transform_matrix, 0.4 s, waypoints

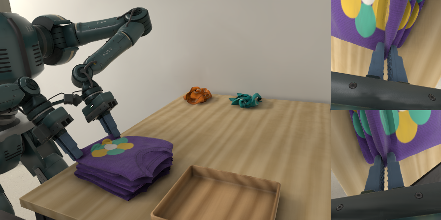R 375 -67 867, 58 13 -80, 81 -6 58, 7. L 386 85 866, 57 -10 -82, -81 6 -58, 8. Base. Camera 904 -556 1203, -44 84 -31, 89 45 -4
right matrix: -0.024 0.814 0.580 0.375 0.990 -0.062 0.129 -0.067 0.141 0.578 -0.804 0.867; gripper: 0.007
left matrix: -0.100 -0.815 0.571 0.386 -0.994 0.056 -0.095 0.085 0.046 -0.577 -0.816 0.866; gripper: 0.008
base: 0.000 0.000 0.000

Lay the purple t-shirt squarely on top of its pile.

right matrix: -0.024 0.815 0.579 0.376 0.990 -0.062 0.128 -0.066 0.140 0.576 -0.806 0.867; gripper: 0.024
left matrix: -0.100 -0.818 0.567 0.386 -0.994 0.056 -0.094 0.085 0.045 -0.573 -0.818 0.864; gripper: 0.023
